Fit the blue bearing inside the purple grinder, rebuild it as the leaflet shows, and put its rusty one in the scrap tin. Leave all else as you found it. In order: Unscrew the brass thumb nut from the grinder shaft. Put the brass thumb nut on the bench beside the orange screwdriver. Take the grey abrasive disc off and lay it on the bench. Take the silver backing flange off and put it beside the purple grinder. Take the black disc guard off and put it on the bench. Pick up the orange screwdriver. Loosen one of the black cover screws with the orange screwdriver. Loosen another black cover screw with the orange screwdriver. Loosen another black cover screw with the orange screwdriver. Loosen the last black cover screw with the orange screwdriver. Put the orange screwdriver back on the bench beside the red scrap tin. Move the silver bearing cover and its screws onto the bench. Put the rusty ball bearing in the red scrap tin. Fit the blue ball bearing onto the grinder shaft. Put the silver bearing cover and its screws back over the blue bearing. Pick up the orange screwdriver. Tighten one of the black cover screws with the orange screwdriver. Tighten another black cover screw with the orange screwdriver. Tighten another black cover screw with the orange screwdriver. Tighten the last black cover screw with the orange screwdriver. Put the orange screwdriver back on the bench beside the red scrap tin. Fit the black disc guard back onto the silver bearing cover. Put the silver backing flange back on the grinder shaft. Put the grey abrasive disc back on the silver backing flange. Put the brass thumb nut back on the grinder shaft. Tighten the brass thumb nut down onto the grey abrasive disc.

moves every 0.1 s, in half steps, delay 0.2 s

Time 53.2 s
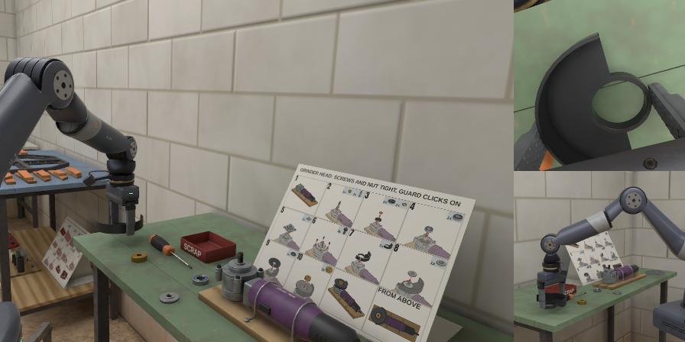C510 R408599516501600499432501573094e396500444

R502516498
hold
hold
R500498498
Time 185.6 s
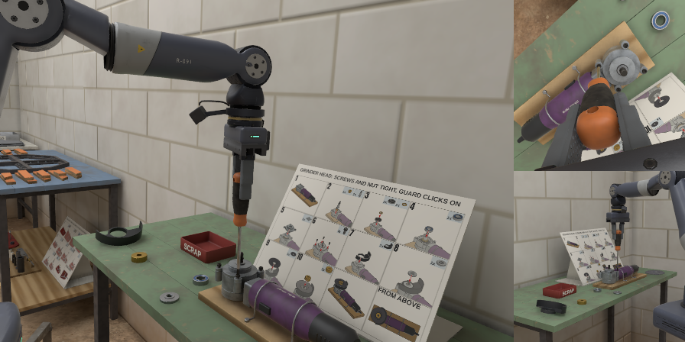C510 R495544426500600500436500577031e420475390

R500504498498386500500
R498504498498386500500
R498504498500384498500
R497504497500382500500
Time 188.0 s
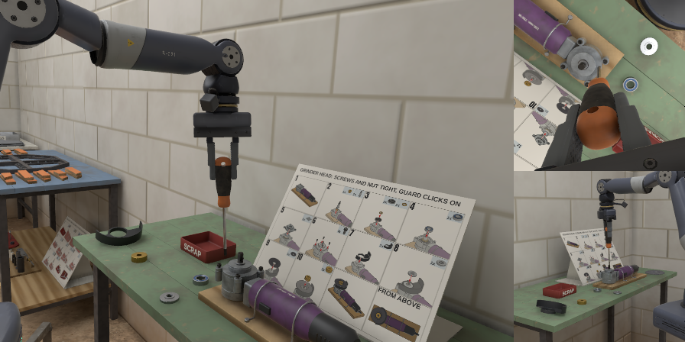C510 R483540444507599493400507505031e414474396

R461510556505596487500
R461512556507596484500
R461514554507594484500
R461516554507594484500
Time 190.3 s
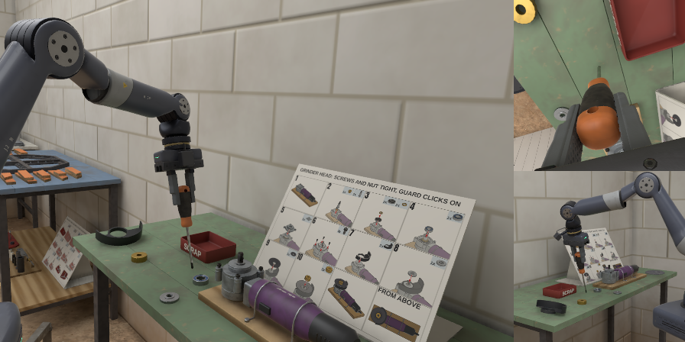C510 R460565479518596480575500566031e410484421

R488508511505500503500
R482512518508500506500
R478516521510500508500
R475520526512500510500
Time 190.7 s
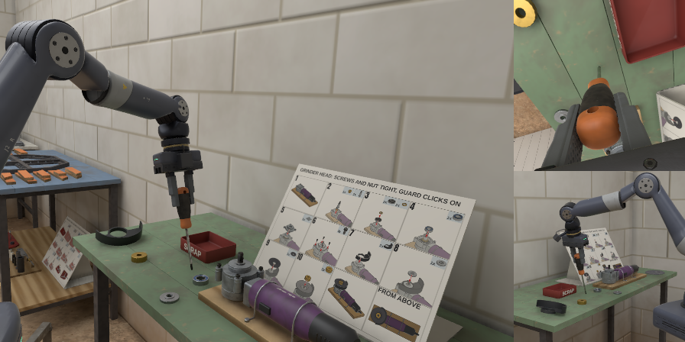C510 R458566481518596480575500566032e410484422

R470526531513500511500
R467532534513500513500
R467538536513500513500
R469540534513500511500
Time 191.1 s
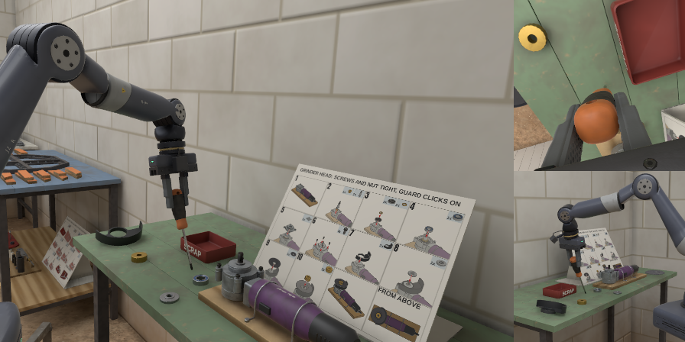C510 R452570488512598487575500566032e409486425

R470542531510500510500
R471544527510500510500
R473546525510498508500
R474548522508500508500
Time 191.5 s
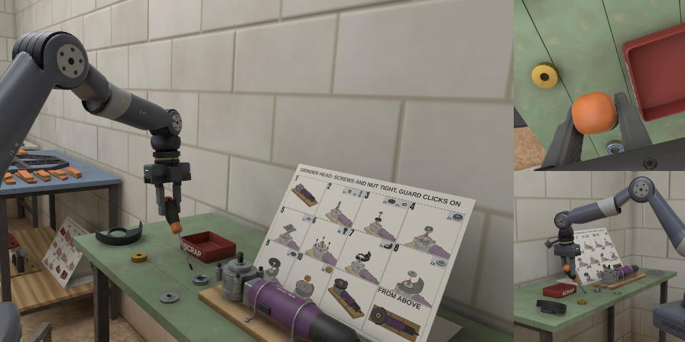C510 R446577495507599492575500566032e409489429

R479550523508500508500
R482552520508500506500
R483552516507500505500
R486548511
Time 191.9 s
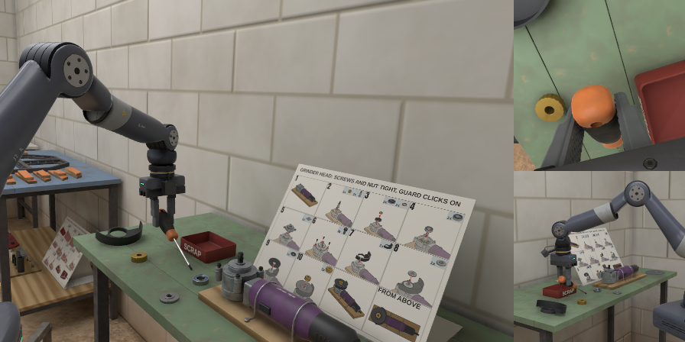C510 R442588500503600497575500566032e410493433

R490546508505500505500
R493538506
R495528503
R496524501
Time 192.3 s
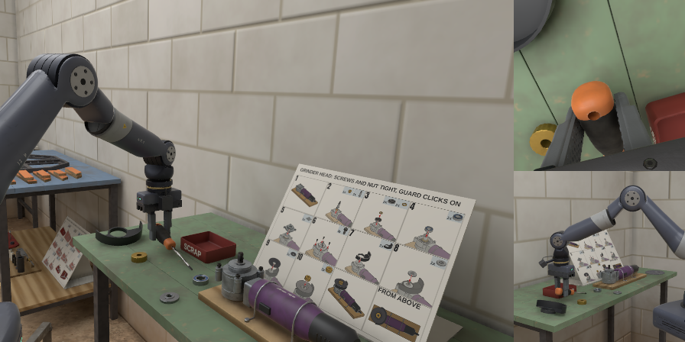C510 R439598503501600499575500566032e410497437

R496522501
R498514500
hold
hold
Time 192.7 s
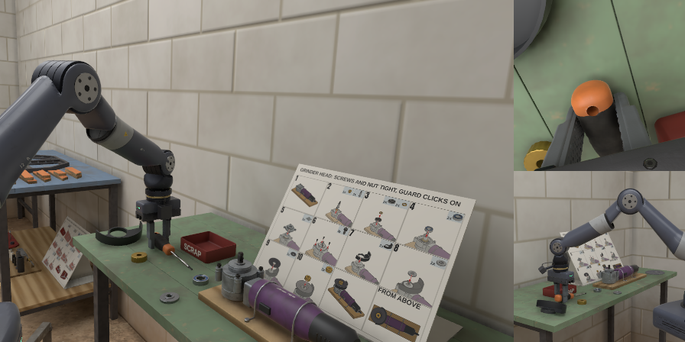C510 R438603503501600498576500565031e411499438

R500500500502498502517
hold
hold
R500496498502500502500
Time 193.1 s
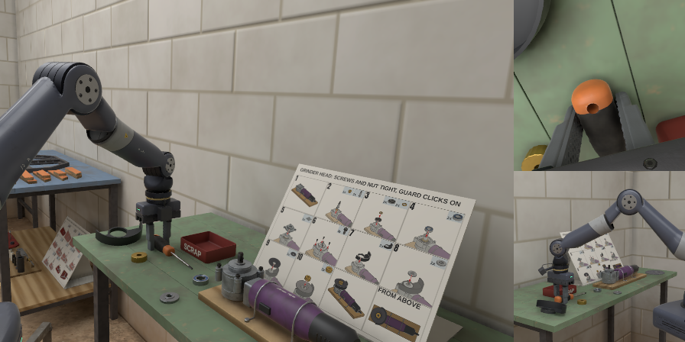C510 R438603503501600499575500566043e411499439

R500494498
R500478498
R500458498
R501442496500494500500
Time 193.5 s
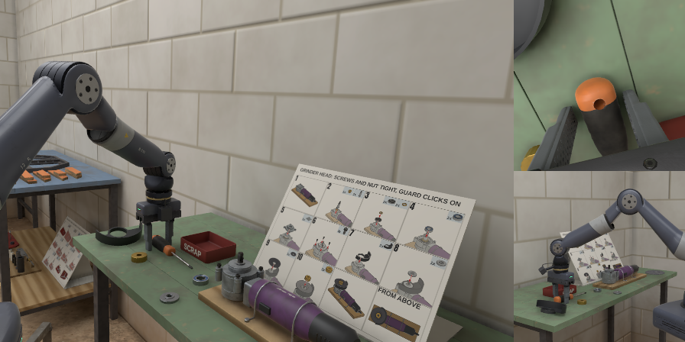C510 R439601503500600500575500566048e411498438

R506434490500484500505
R523432472500468500500
R539432454500454500508
R553442437500446500500
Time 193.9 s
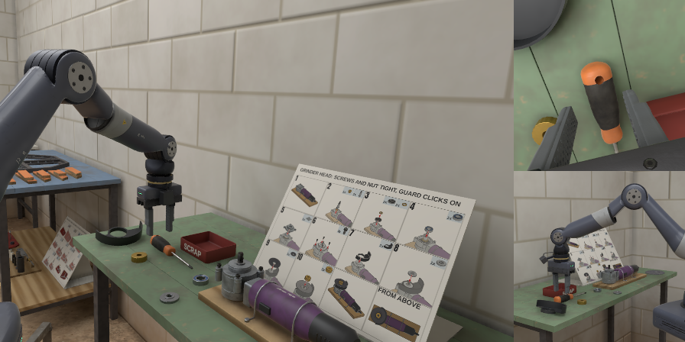C510 R441588501500600500566500575053e410492432

R560456429500446500500
R563468422498446498500
R564474422498448498504
R566478422500448500500
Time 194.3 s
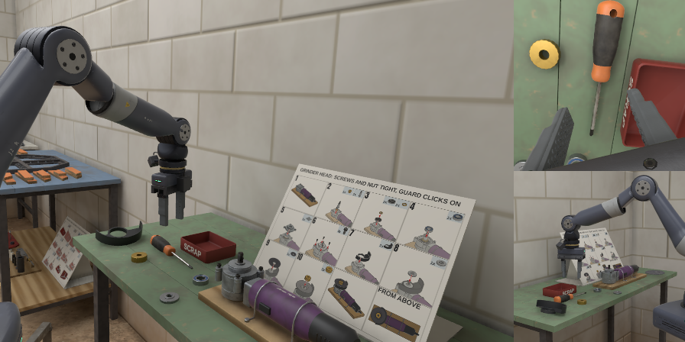C510 R455578484500600500526500596060e413485421

R568482419500450500503
R566486422498452498500
R568488419498450498500
R568492419498452500500
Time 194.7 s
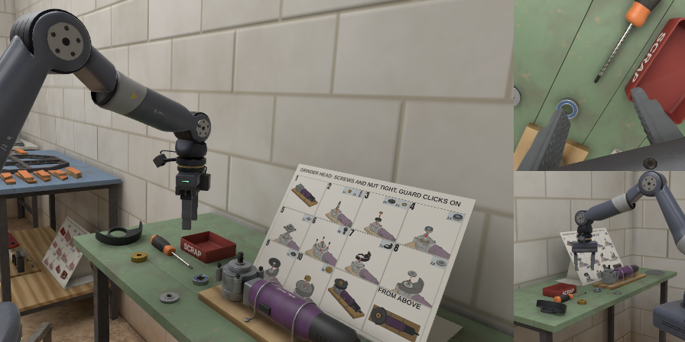C510 R468574469500600500494500600063e417481412

R568494419500452500503
R566494422500454498500
R566494420498454498500
R560496427498458498500
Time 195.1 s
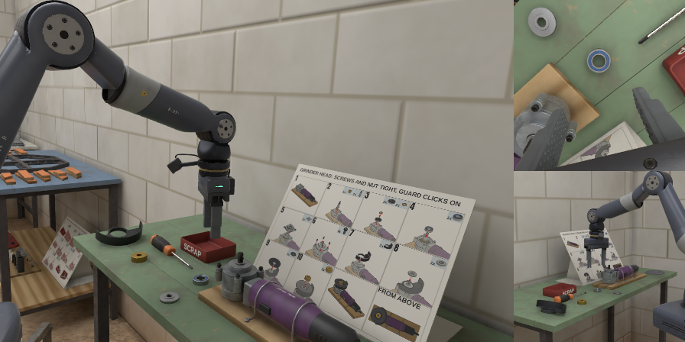C510 R484573450500600500455500589066e423480404

R553500435500464500500
R540500450500472500500
R526498468500482498500
R513498485500490498500
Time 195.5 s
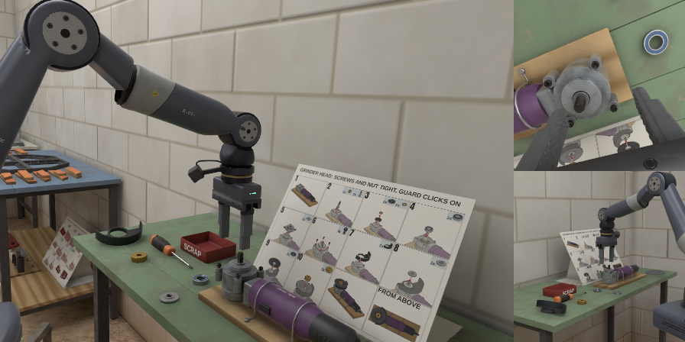C510 R494573439500600501436499577066e428481399

R505498493
hold
hold
R498518498500500500496
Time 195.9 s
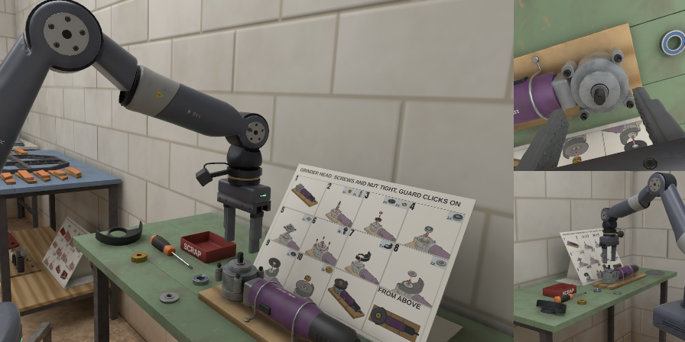C510 R496573437500600500432500574066e429481399

R498536498
R498540498
R498534500
R498532498
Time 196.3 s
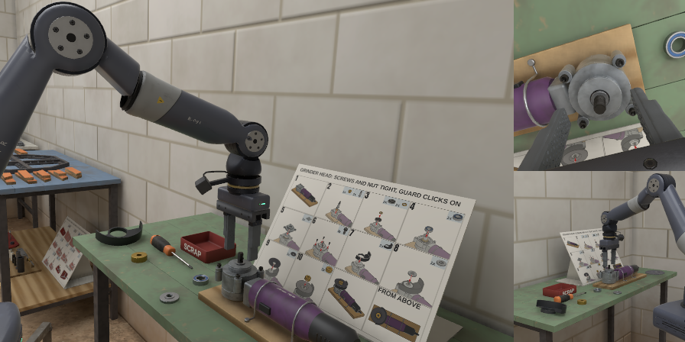C510 R496579437500600500432500573062e430483400

R500524498
R500512498
hold
hold
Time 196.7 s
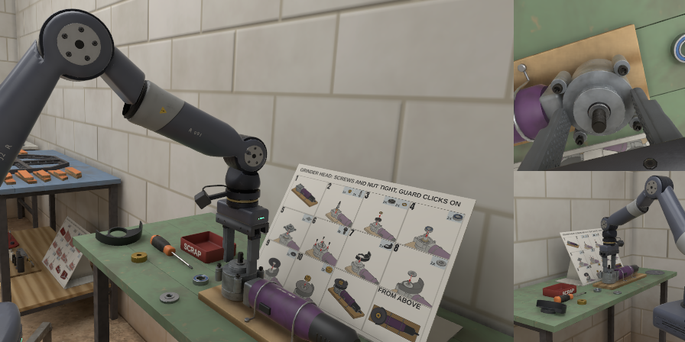C510 R496584437500600500432500574062e432484401

R500498498500500500460
R500498498500500500460
R500498498500500500460
R498498498500500500460
R498498498500500500490
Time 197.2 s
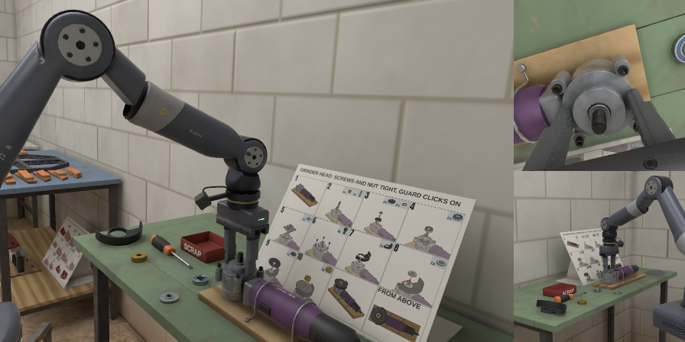C510 R496584437500600500432500574048e432484401

R500498498500500500490
R500498498500500500490
R500492498
R498486498
hold
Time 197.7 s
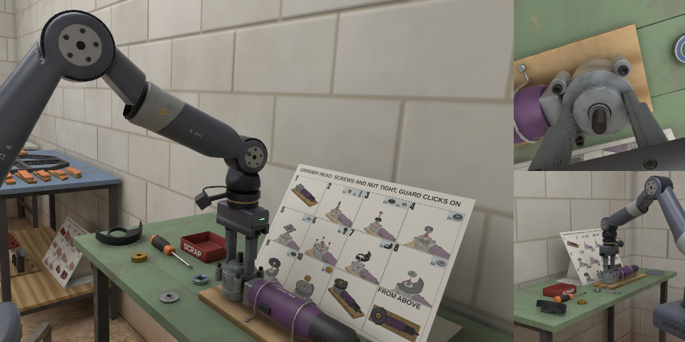C510 R496584437500600500432500574047e432484401

hold
R500498498
hold
R500496498
R498486498
R498472498
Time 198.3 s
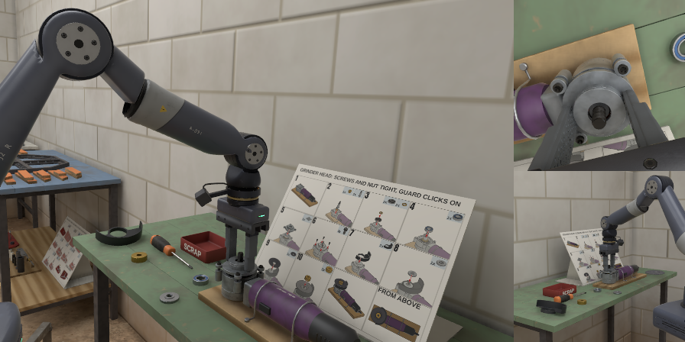C510 R496583437500600500432500574047e432484400

R500458498
R498450498
R487450505
R470458513
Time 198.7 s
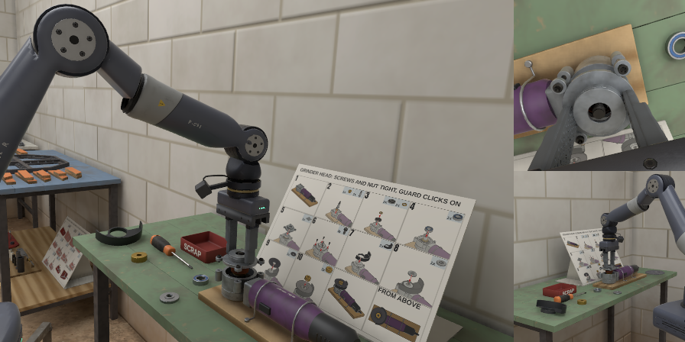C510 R496576437500600500432500574047e429482399

R444478525
R420498536
R409512543
R408522545
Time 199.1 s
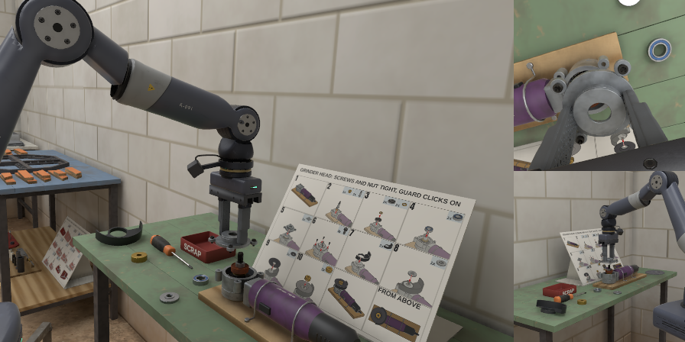C510 R487570441500600500432500574047e421478399

R409532543
R411538542
R417544539
R422554536
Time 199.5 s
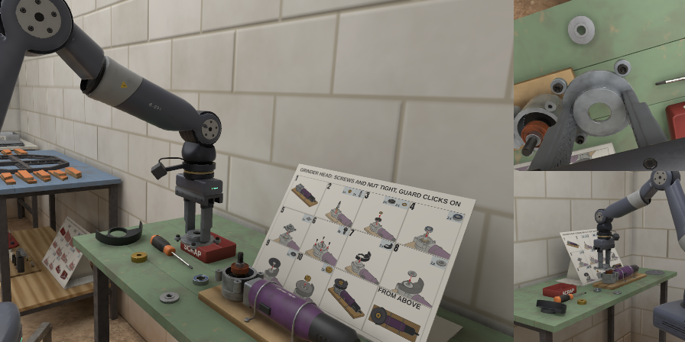C510 R467576451500600499432501574047e413475402

R433566531
R448570524
R468564513
R487550505
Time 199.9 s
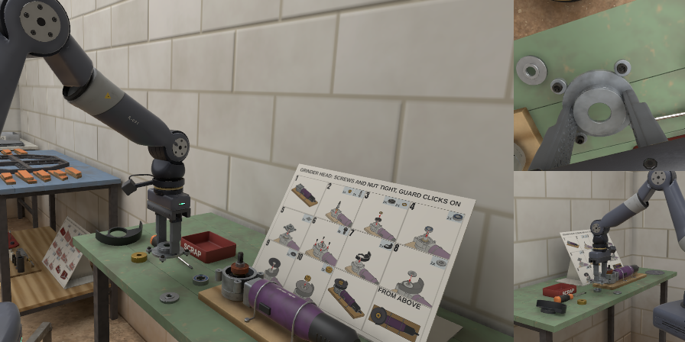C510 R452589459500600499432501574047e412478409

R496536499
R498524498
R500516498
R500512498
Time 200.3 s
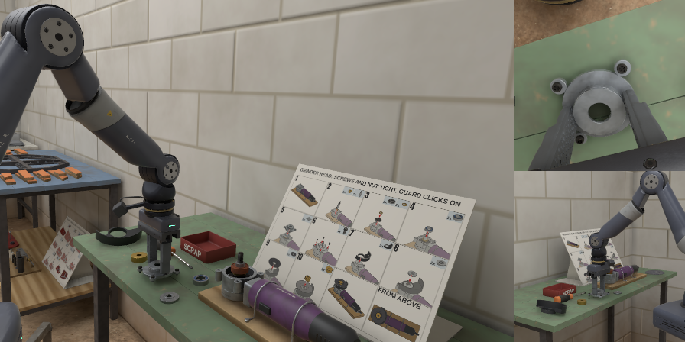C510 R449600460500600500432500574047e414481414

hold
hold
R500498498
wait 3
R500498498500500500515
hold
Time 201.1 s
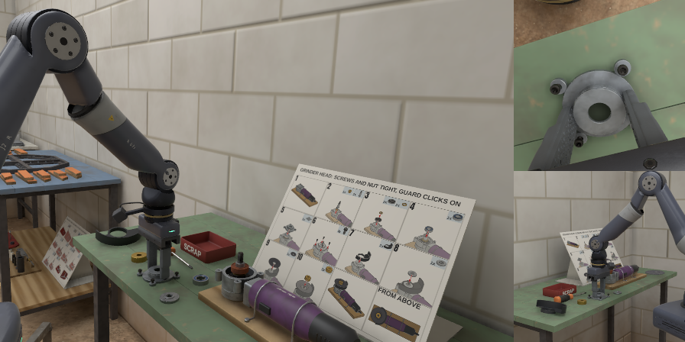C510 R449601460500600500432500574047e414481415

hold
hold
R500492498
R499476496
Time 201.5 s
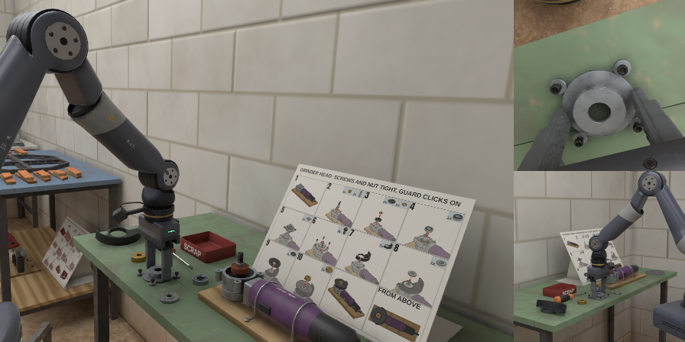C510 R449601460500600500432500574062e414481415

R503458495
R509440494
R520430487500500500497
R540426479
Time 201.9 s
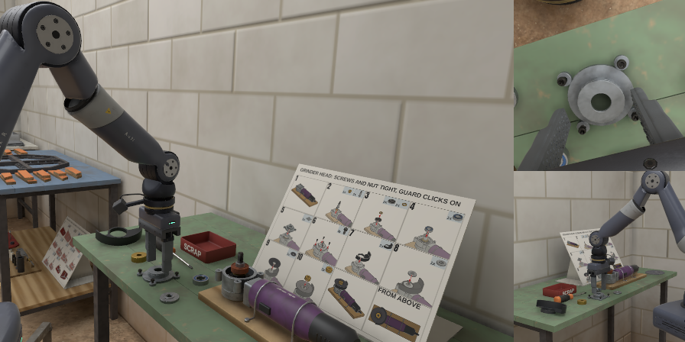C510 R450591460500600500432500574061e412478410

R559432468
R573444461
R581458457
R585470456
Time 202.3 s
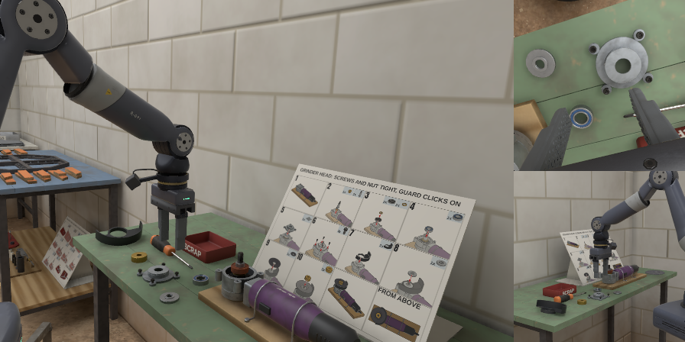C510 R461579454500600500432500574059e412475403

R588478454500500500497
R588484454
R586490454
R577494460
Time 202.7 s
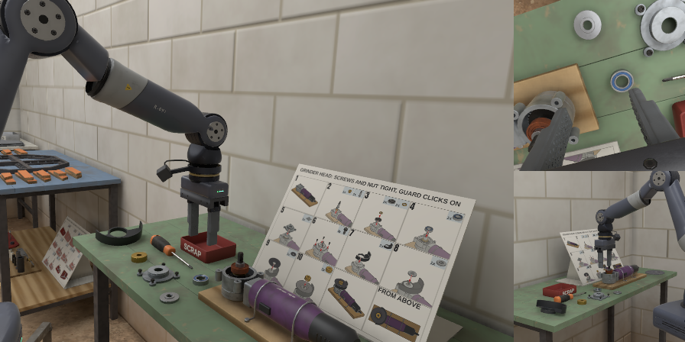C510 R480574445499600500432499573056e420477400

R566496465
R546496475
R527498484
R512498491
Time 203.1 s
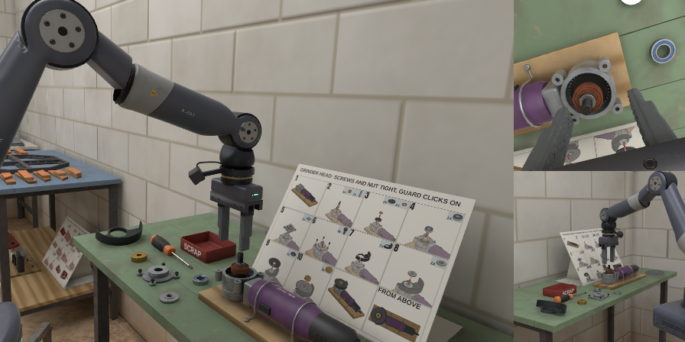C510 R494573438499600500432499573056e428481399

hold
hold
R498520500500502498497
R498540500500502498496
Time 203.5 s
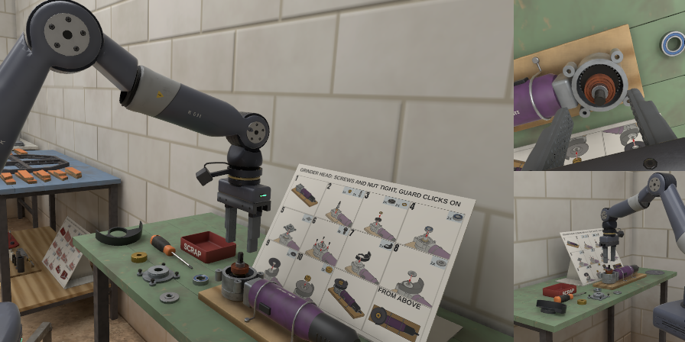C510 R496573437500600500432500573056e429482399

R498546498500500500500
R500542498
R500532498
R498524498
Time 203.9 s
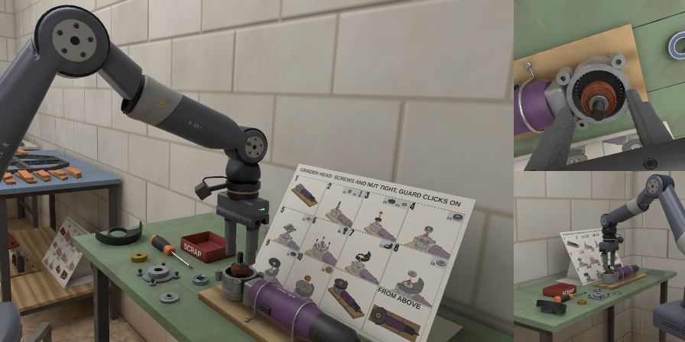C510 R496582437500600500433500574052e432484400

R498512498
hold
R500498498
R500498498500500500460
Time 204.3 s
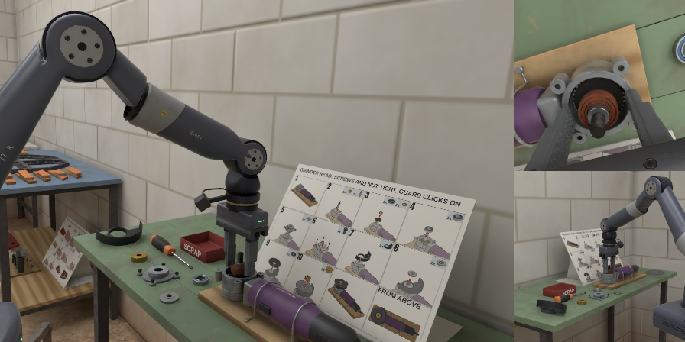C510 R496586437500600500433500574052e433485401

R500498498500500500460
R498498498500500500460
R498498498500500500460
R498498498500500500490
R498498498500500500490
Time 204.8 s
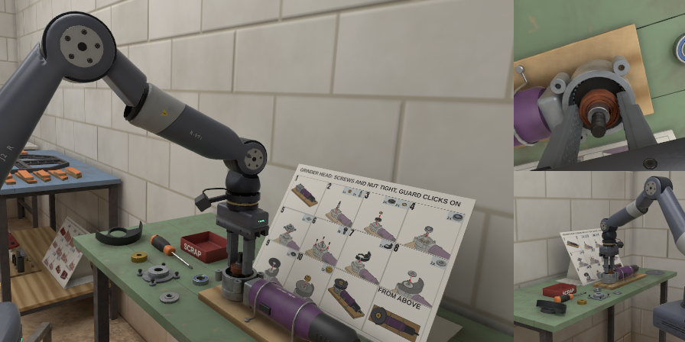C510 R496585437500600500433500574036e433485401

R498498498502500500490
hold
R498498498500500500500
hold
hold
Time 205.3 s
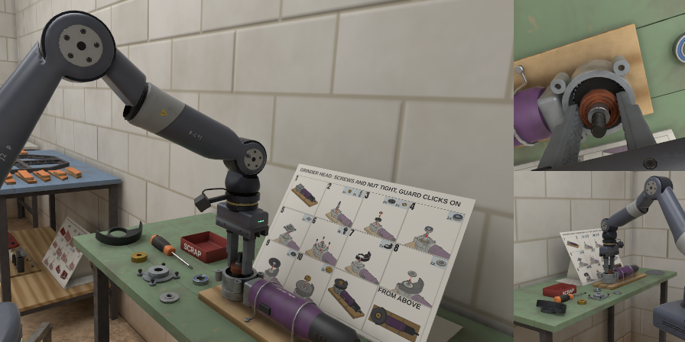C510 R496585437500600500433500574036e433485401

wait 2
R500488498
R500474498
R498458498
R498450500
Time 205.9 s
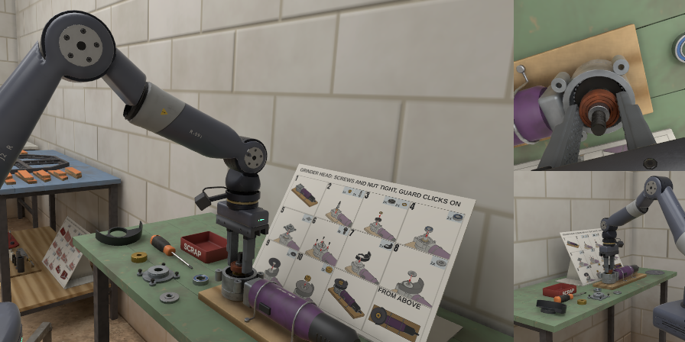C510 R496583437500600500433500574036e432484401

R497450505
R493456516
R483476543
R471498570
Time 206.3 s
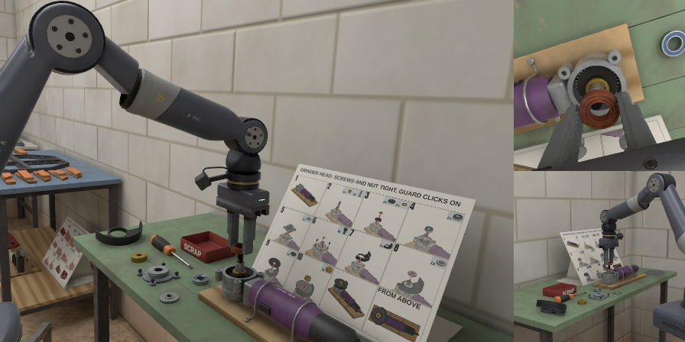C510 R495572440500600500433500574036e429482400

R464514588
R465520592
R465520592
R463520592
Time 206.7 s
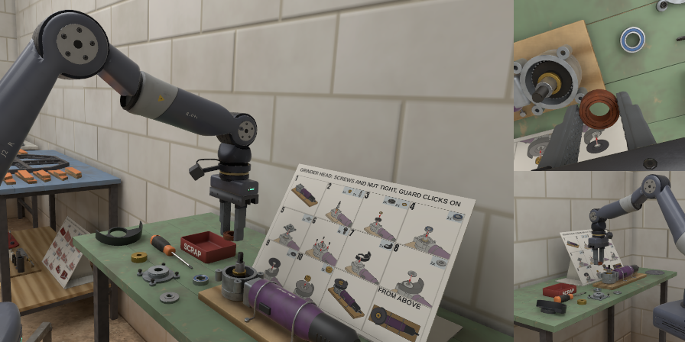C510 R489575457500600499433501574036e428485408

R463522592
R464524594
R465522592
R465522592
